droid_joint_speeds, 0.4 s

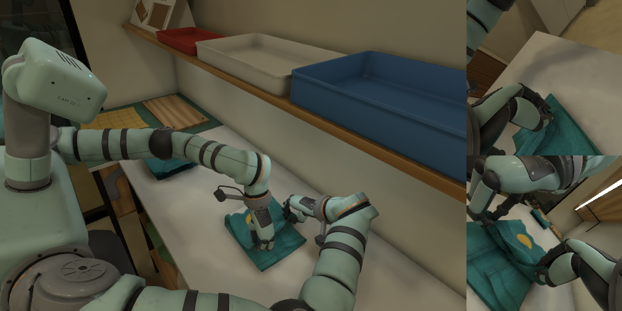R joints 82 63 -55 70 -70 87 75, 621 -195 52, 0 31 -95, -8 95 31, 0, tips 14 34 103, 17 47 105, 3 47 105. L joints 108 4 -61 61 111 -93 12, 498 -202 52, 2 27 -96, 4 96 27, 0, tips 13 -35 103, 17 -48 104, 4 -47 104. Torso joints 95. Base. Camera 213 -515 609, 47 67 -57, 82 -58 -1

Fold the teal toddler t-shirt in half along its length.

[0.11, -0.01, 0.01, 0.06, -0.02, 0.00, 0.16, 1.00, 0.000, 0.000, 0.000, 0.000, 0.000, 0.000, 0.000, 0.000, 0.000, 0.02, 0.21, 0.04, 0.33, -0.01, -0.01, 0.15, 1.00, 0.000, 0.000, 0.000, 0.000, 0.000, 0.000, 0.000, 0.000, 0.000, 0.000, 0.000, 0.000, 0.000]
